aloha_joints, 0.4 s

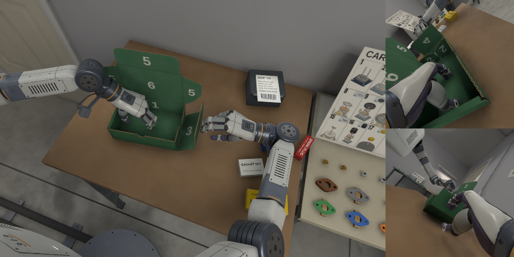R joints 43 34 -31 50 135 -100 -96, 545 -220 857, -11 80 -59, -8 58 81, 43, tips 15 18 124, 23 76 125, 7 76 125, -10 40 66, -22 39 59. L joints 64 33 -75 95 85 -57 -29, 517 20 817, 1 -1 -100, -13 99 -2, 64, tips 15 -6 124, 24 -86 126, 6 -84 125, -10 -41 65, -21 -39 58. Torso joints 633. Camera 189 -283 1513, 47 16 -87, 34 -94 1
[1.113, 0.571, -1.313, 1.655, 1.485, -1.000, -0.501, 0.67, 0.015, -0.006, 0.124, 0.024, -0.086, 0.126, 0.006, -0.084, 0.125, -0.010, -0.041, 0.065, -0.021, -0.039, 0.058, 0.745, 0.599, -0.539, 0.872, 2.354, -1.752, -1.677, 0.45, 0.015, 0.018, 0.124, 0.023, 0.076, 0.125, 0.007, 0.076, 0.125, -0.010, 0.040, 0.066, -0.022, 0.039, 0.059, 0.633]

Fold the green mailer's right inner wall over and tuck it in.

[1.090, 0.570, -1.321, 1.635, 1.486, -0.984, -0.528, 0.65, 0.015, -0.008, 0.124, 0.023, -0.085, 0.125, 0.006, -0.086, 0.126, -0.010, -0.040, 0.064, -0.021, -0.039, 0.058, 0.711, 0.591, -0.537, 0.975, 2.340, -1.674, -1.628, 0.45, 0.015, 0.018, 0.124, 0.023, 0.076, 0.125, 0.007, 0.076, 0.125, -0.010, 0.040, 0.066, -0.022, 0.039, 0.059, 0.632]
